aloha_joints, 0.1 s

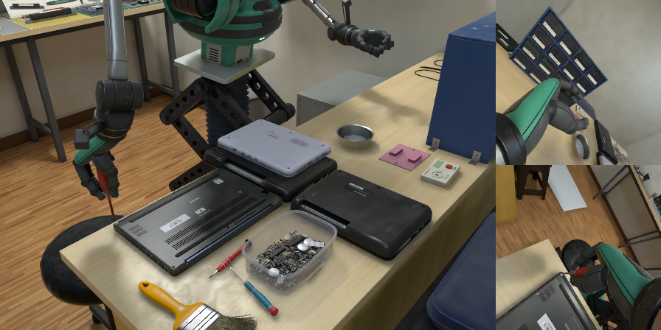R joints 2 132 -64 103 -54 52 -45, 129 -634 95, 14 12 -98, -96 -23 -17, 10, tips 16 33 124, 24 59 126, 7 56 125, -10 43 56, -22 42 51. L joints -66 59 31 138 41 22 95, 363 211 207, 37 -93 -2, -93 -36 -3, 42, tips 15 -18 124, 23 -75 126, 6 -75 125, -10 -40 66, -21 -39 60. Torso joints 228. Base. Camera 765 -1092 584, -47 72 -51, 84 54 -2
[-1.154, 1.022, 0.544, 2.400, 0.718, 0.387, 1.653, 0.44, 0.015, -0.018, 0.124, 0.023, -0.075, 0.126, 0.006, -0.075, 0.125, -0.010, -0.040, 0.066, -0.021, -0.039, 0.060, 0.039, 2.302, -1.121, 1.800, -0.949, 0.913, -0.778, 0.10, 0.016, 0.033, 0.124, 0.024, 0.059, 0.126, 0.007, 0.056, 0.125, -0.010, 0.043, 0.056, -0.022, 0.042, 0.051, 0.228, 0.000, 0.000, 0.000]

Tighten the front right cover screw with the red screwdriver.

[-1.154, 1.022, 0.544, 2.401, 0.717, 0.387, 1.653, 0.44, 0.015, -0.018, 0.125, 0.023, -0.075, 0.126, 0.006, -0.075, 0.125, -0.010, -0.041, 0.066, -0.021, -0.039, 0.060, 0.044, 2.347, -1.141, 1.895, -1.117, 0.773, -0.910, 0.01, 0.018, 0.049, 0.119, 0.022, 0.050, 0.123, 0.006, 0.053, 0.124, -0.010, 0.044, 0.056, -0.021, 0.042, 0.050, 0.228, 0.000, 0.000, 0.000]
